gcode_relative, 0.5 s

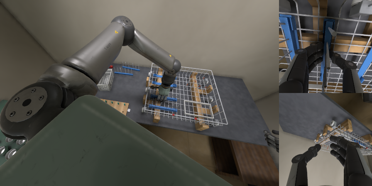R 494 -451 266, 46 45 -76, -81 56 -16, 25, tips 0 -22 145, 23 20 147, 0 21 146, -23 20 147. L 513 87 89, -2 0 -100, 93 38 -2, 12, tips 0 16 144, 23 -13 146, 0 -13 146, -23 -14 146. Base. Camera 112 34 732, 45 29 -85, 54 -84 0

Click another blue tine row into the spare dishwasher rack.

T2 G91 G1 X0.0 Y0.0 Z0.0 A0.0 B0.0 C0.0 S26.0
T2 M100 (thumb) 0.0 8.4 0.3
T2 M100 (index) 0.0 -8.7 0.2
T2 M100 (middle) 0.0 -7.0 0.1
T2 M100 (ring) 0.0 -7.0 0.3
